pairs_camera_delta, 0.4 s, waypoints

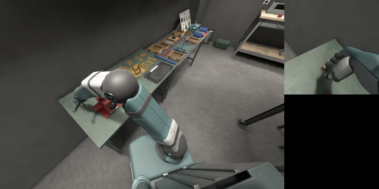R -432 90 698, 0 61 79, -89 -36 28, 24, tips 15 28 124, 21 66 125, 4 66 126. Base. Camera 648, 0 -61 -79

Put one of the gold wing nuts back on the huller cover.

position x=+0 y=+14 z=+18 rotation rx=+0.1 ry=+0.0 rz=+0.1 grip=+1 thumb thumb_x=+1 thumb_y=-1 thumb_z=+1 index index_x=+0 index_y=+0 index_z=+1 middle middle_x=+0 middle_y=+0 middle_z=+0 | base forward=+0 left=+0 turn_left=+0.0
